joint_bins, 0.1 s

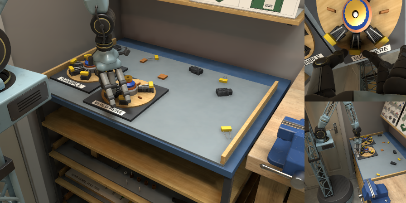R joints 3 32 -12 137 47 14 63, 486 -91 73, 4 6 -100, -54 -84 -7, 43, tips 0 -34 176, 30 125 157, 0 32 178, -30 125 157. Torso joints 658. Camera -413 -760 718, 75 39 -54, 46 -89 0

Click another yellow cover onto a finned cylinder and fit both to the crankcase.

128 128 128 128 128 128 128 72 128 128 128 128 128 128 128 128 128 128 128 128 128
